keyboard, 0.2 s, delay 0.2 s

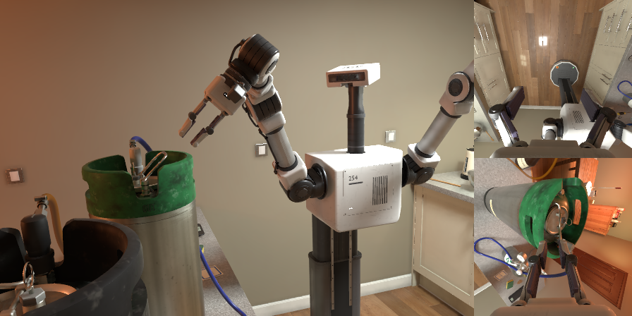R -103 97 779, -70 71 -11, -68 -70 -20, 22. L 795 113 932, 0 100 0, -97 0 -25, 96. Camera 1680, -1 19 98, 100 6 0

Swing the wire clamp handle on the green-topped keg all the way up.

R> a13 f8 s3 k1 q3 l4
